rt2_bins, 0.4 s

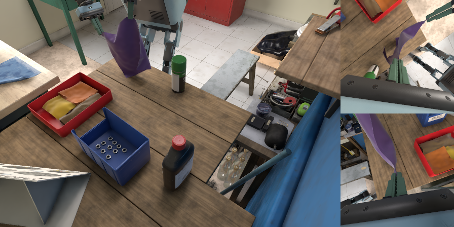R 476 -41 202, 32 57 -76, 91 -42 7, 2. L 498 149 323, 2 -17 -99, -90 -43 6, 2. Base. Camera 1281 628 750, -61 -24 -75, -36 93 -1

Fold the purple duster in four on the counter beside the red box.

0 115 117 145 102 143 135 255 124 128 120 124 123 89 253 128 128 128
